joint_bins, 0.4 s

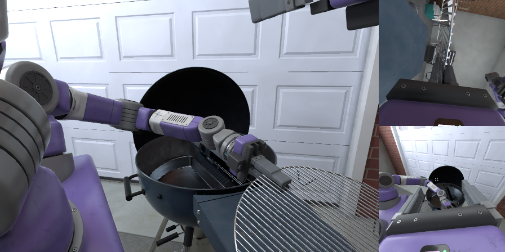R joints 16 5 -15 109 61 95 44, 380 -197 1099, 21 97 -9, 96 -19 20, 94. L joints 45 98 69 102 -49 25 -156, 470 -122 782, 10 -97 -20, 2 -20 98, 8. Torso joints 88. Camera 115 -429 1050, 43 85 -31, 89 -46 -3

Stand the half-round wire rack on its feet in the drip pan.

128 128 128 128 128 128 128 255 134 122 126 139 127 119 134 0 128
